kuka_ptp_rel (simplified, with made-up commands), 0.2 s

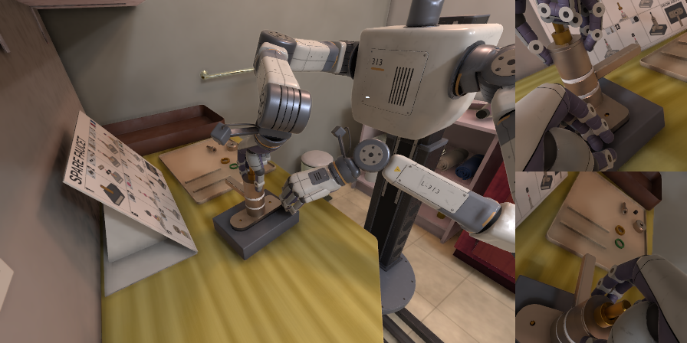R joints 100 -7 -106 57 91 -115 154, 576 1 1000, 1 -1 -100, -7 -100 1, 39, tips 15 20 124, 24 73 125, 5 73 125, -10 43 56, -22 41 51. L joints 37 40 -58 127 21 -61 68, 479 21 912, 14 -44 -89, -95 21 -25, 5, tips 15 -37 124, 21 -57 125, 4 -57 126, -12 -58 122, -28 -59 109. Torso joints 685. Base. Camera 781 407 1314, -40 -74 -54, -86 51 -6

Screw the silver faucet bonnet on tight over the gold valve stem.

R: PTP_REL {A1 -0.03, A2 -0.05, A3 0.00, A4 -0.06, A5 -0.01, A6 -0.01, A7 0.00}
R: GRIP(23.6)
L: GRIP(4.8)
